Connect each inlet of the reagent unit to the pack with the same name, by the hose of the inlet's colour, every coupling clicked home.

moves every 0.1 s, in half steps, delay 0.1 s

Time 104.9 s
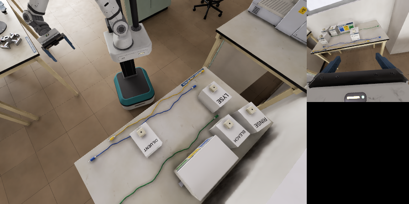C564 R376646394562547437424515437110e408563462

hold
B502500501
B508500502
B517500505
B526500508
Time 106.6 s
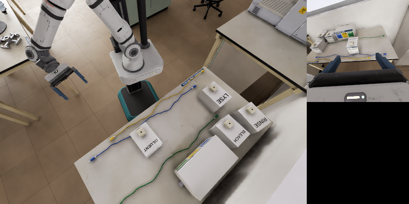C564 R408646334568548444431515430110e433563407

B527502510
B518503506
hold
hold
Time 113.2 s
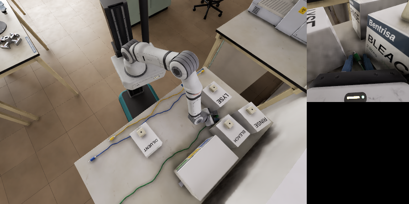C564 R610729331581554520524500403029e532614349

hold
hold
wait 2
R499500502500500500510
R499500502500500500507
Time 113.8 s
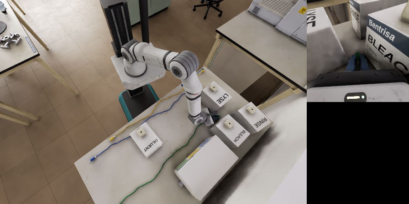C564 R610729331581554520524500403014e532614349

hold
R500500500
R502500501
R505502503
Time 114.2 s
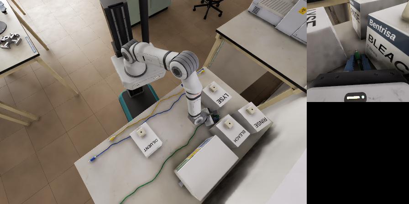C564 R610729331581554520524500403021e532614349

R507502504
hold
hold
R502500501
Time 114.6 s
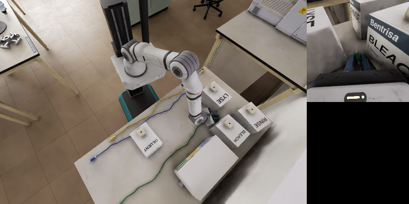C564 R611730332581554520524500403021e533615350

R502500501500500500479
hold
hold
hold
hold
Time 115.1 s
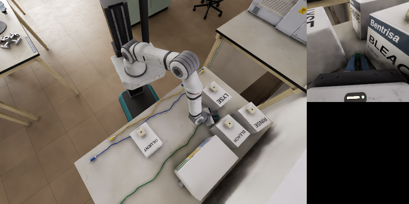C564 R611730332581554521524500403014e533615350

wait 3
R488482493
R475462487497502501500
R461440480490502502500
R457434479482500504500
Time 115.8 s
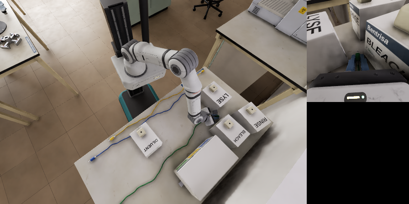C564 R608725330581555519523499403014e531611350

R458440478474498507500
R462448478468498510500
R467454481463498510500
R469454481462498512500
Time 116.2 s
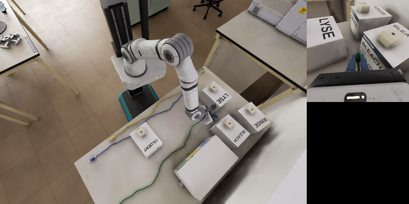C564 R599713326578562509525482405014e523597354

R471454482462498512500
R474454482464496513500
R480454487464494513500
R488454489464492513500
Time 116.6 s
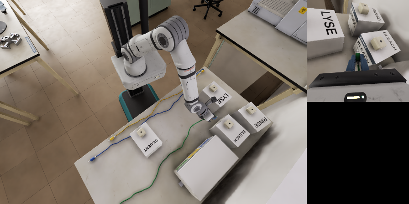C564 R594704322572569493530460413014e517586362

R499454493464490513500
R513458498466488514500
R524464501466486514500
R533470506467484515500
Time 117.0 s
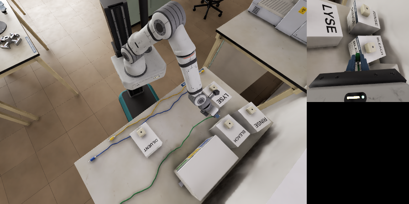C564 R594695321566572481541444428014e513579370

R539474507467484515500
R541478508468482517500
R542482511470482518500
R542484511470482518500
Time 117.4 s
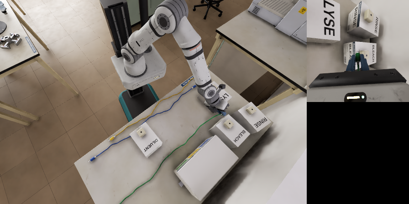C564 R602690322561575473556435448014e516578376

R545488510470482518500
R545488508472484519500
R547488509472484519500
R546486511473482522500
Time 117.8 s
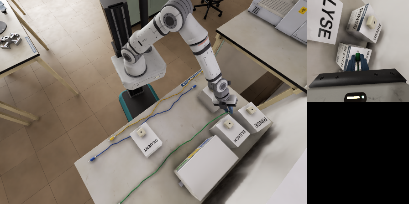C564 R611688324554576464570436469014e521579380

R548482512474482524500
R548478512474482523500
R550476513474482523500
R550476513475482525500
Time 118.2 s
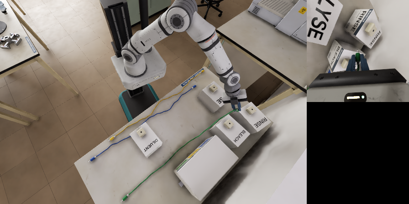C564 R621684326546577457583445490014e526582383

R553474515477482526500
R556474514477482526500
R561472514477482526500
R564470516479480527500
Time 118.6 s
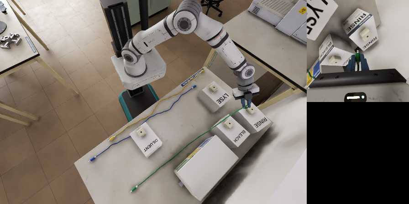C564 R632679328537578450592462509014e534587387

R569470518482480526500
R571474519485480528500
R559504517489480530500
R539536512492482532500
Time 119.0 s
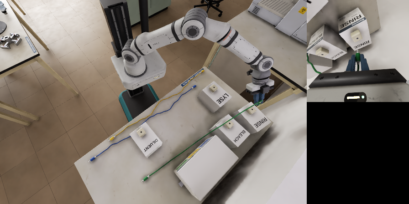C564 R646674331529579446595483526014e544596389

R518550505497488528500
R505542503499492520500
R500528500500496509500
R498516499
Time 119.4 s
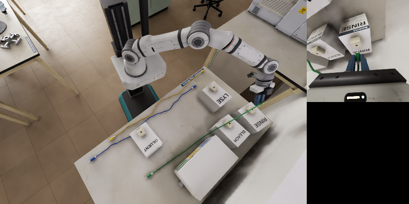C564 R650683332519582446594500534014e552609389

R498508499
hold
hold
hold
R500500500501500503500
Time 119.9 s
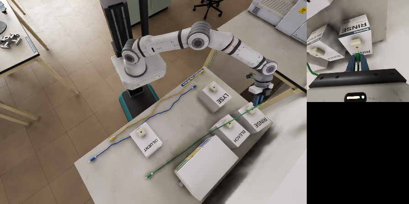C564 R650685332519582446594501534014e553610389

hold
R500500500500500500500
hold
hold
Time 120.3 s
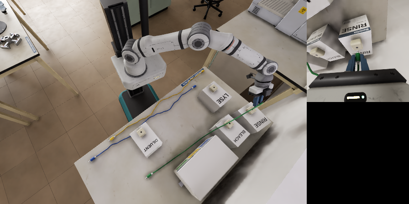C564 R650685332519582447594501534014e553611389

hold
R500506496501500503500
R500510491504500505500
R500514491
R501512494
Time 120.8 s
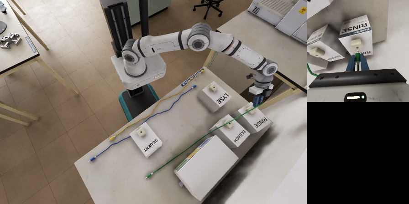C564 R650686331517583448594502534014e554612388

R500512500
R500510500
R500510500
R500510500
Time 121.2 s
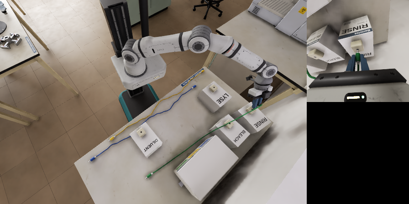C564 R650688331517584448594502534014e554614387

R500514500502500501500
R500516500
R500518500
R500524500501500503500
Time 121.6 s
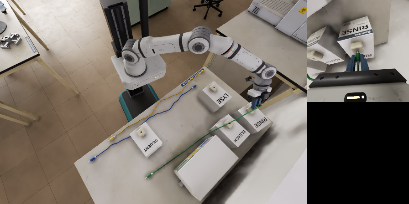C564 R650690331517584449594502534014e555615387

R500528500503500504500
R499530497
R499536497504500502500
R499542497505500503500
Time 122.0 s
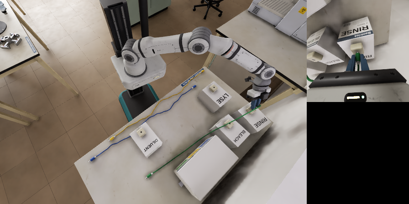C564 R650691331517584448594502534014e555616387

R499548497
R499552497
R499552497
R499544497
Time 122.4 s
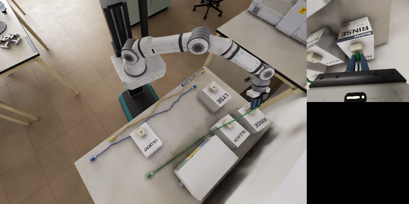C564 R650692331518584448594501534014e555616387

R499526497
R498508499503500504500
R498500499501500503500
R497492501499500502500
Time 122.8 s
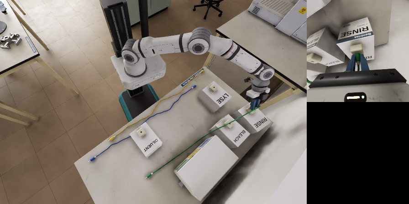C564 R650693331518584449594501534014e555616387

hold
hold
hold
R497492501499502502518
hold
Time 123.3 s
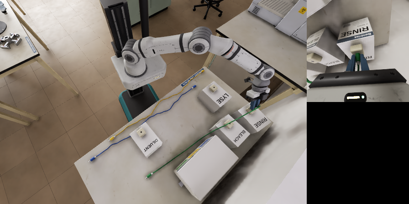C564 R650693331517584449594502534014e555615387

hold
hold
hold
hold
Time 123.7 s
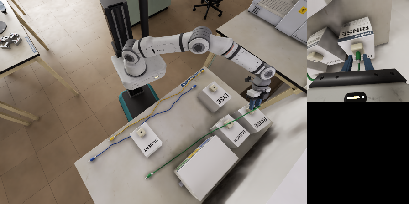C564 R650692331516584448594502534032e555615387

R500500500
hold
hold
hold
hold
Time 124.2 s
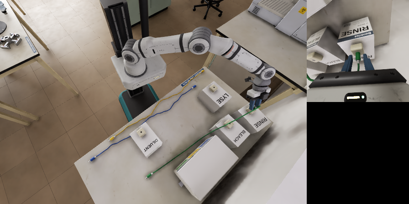C564 R650692331516584448594503534032e555616387

R495478509
R493454517499500497500
R491422529498500490500
R490406536499500481500
R490398540501502471500
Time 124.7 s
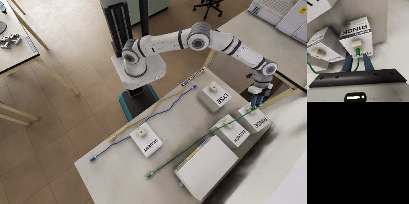C564 R649684334518583448594500534032e552609389

R485404542503502465500
R468430549507502465500
R449460554511502470500
R431504554518504475500
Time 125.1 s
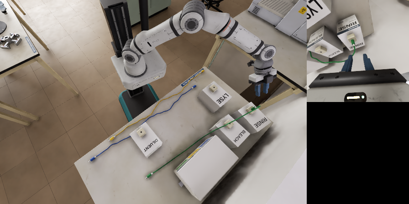C564 R646665343536578448592479532032e539589395

R424538550523504478500
R418558547528504481500
R417554547531506480500
R418544549533506481500
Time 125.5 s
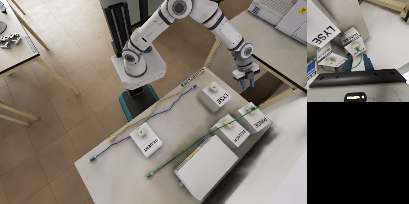C564 R631670354548577458588459525032e525577398

R422534549534506482500
R424522546536506483500
R426512542535508485500
R428504541533508484500
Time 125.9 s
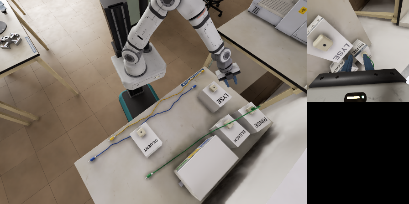C564 R615677364558577474581443510032e514570399

R431504545535508485500
R432506543536508487500
R433510542539508491500
R440522536539508495500
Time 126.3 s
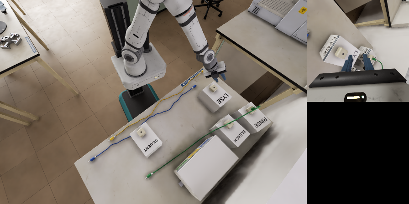C564 R601677373566575489574434490032e503564400

R448536534537508499500
R458546528538508502500
R463552523537510503500
R466554521537510506500
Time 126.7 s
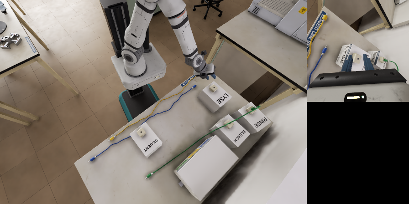C564 R590683380567574505571437468032e501564399

R472556519537510506500
R475556516537510508500
R475556516536512510500
R475554516536512510500
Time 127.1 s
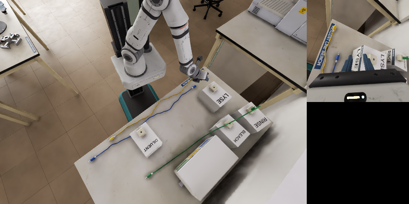C564 R584694385566573519570451447032e508568392

R477554517536512510500
R479554514536512510500
R481556515536510510500
R485558515536510512500
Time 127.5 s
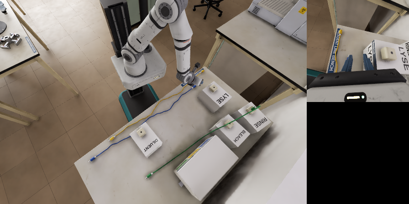C564 R579705388563571532567471431032e517575384

R490558515535510511500
R495548513529508509500
R501536512521506507500
R503524506513504505500
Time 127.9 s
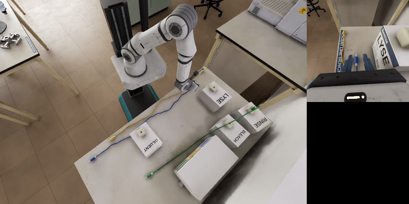C564 R577716391561566544563494422032e527586375

R502514505506502501500
R502504501503500499500
hold
R500500500
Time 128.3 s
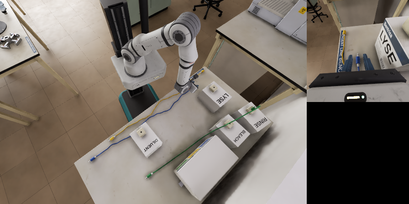C564 R578720392561564547561500421032e530590373

hold
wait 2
R499516502500502500500
R498534504
R500542504500502500500
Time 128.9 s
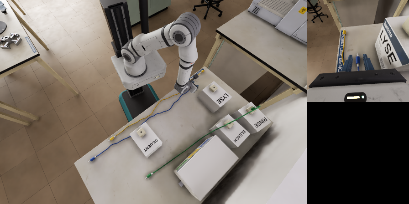C564 R578721392561564547561500421032e531591372

R503536506500502500500
R503528506
R503520504
R502510501
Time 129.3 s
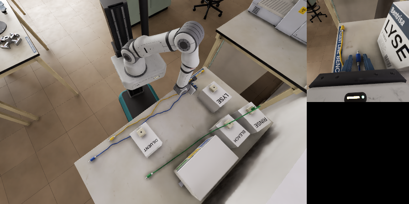C564 R578728394562564546560500420032e536598370

hold
R500502500500500500468
hold
hold
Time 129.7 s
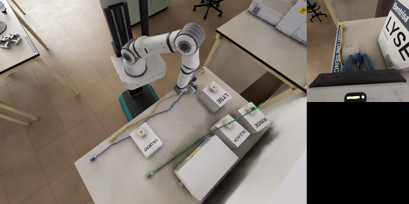C564 R578729394562563547560500420032e537599370

R505502496
hold
hold
hold
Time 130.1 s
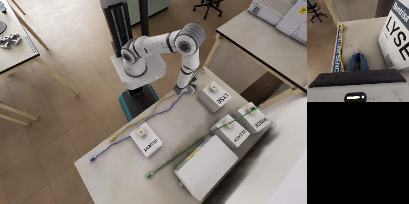C564 R578729394562563547560501420014e537599370

hold
R498480495500504500500
R492454489500508500500
R482420482504518500500
R479400475508528502500
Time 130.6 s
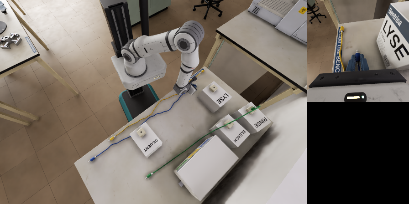C564 R578725393563563545558501419014e534595371

R480394465511534501500
R482398452511536501500
R487406439512536499500
R491416427512538499500
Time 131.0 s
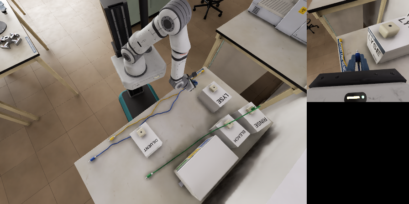C564 R573705386571561534539507408014e517578377

R492432417511538501500
R493446410511538501500
R492468403511538501500
R491484398511538501500
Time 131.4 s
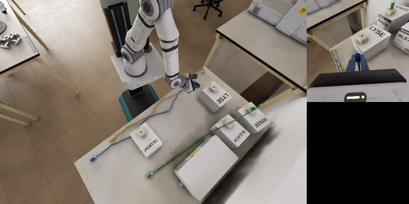C564 R571690370578559519513514402014e501568381

R490494395509540500500
R490498395510540498500
R489504397510540498500
R488508394511538501500
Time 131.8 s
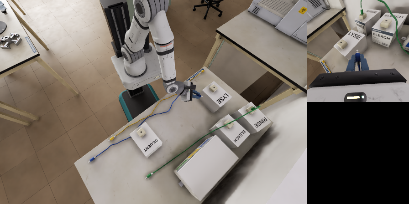C564 R569688349581558501486522403014e497569377

R487516396509538500500
R486522398510538498500
R488532399510538498500
R489540397510540498500
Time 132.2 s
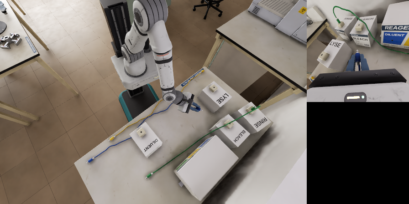C564 R566691328580558484461529412014e497572369

R490548400510540498500
R491556401511538497500
R506566408509536496500
R521574418506534497500
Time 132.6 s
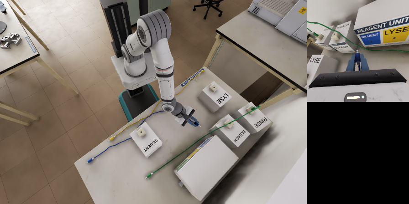C564 R563701307574559468440536429014e501580358

R528566442505528498500
R525550461504520497500
R517528480
R510516489
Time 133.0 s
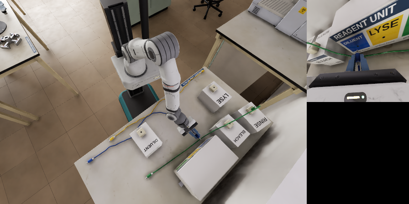C564 R567714293568559456428540443014e509592348

hold
hold
hold
hold
R500500500
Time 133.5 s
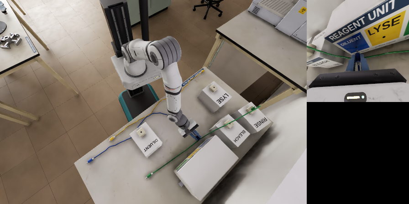C564 R568716292568559455428541444014e510595347

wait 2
R505502498
R513504498
R514506496502498501500
R510502494
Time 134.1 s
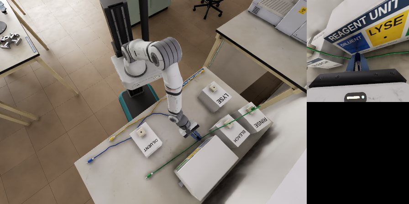C564 R570717291567559456428541444014e511595347

R507498490
R509498491
R508500493
R506500492
